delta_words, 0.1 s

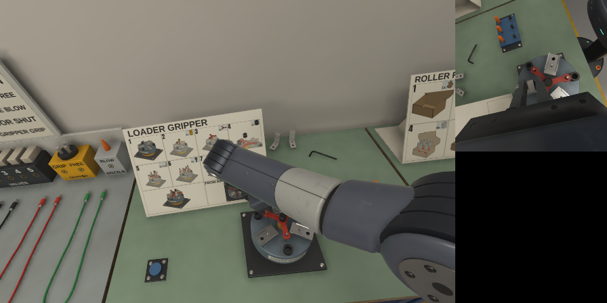R 86 526 308, 56 83 4, 7 0 -100, 20. Base. Camera 683, -7 72 69, 100 10 0

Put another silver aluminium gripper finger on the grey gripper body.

R right 4 up 28 away 11 ccw 3 tipleft 3 open 16 B500500500
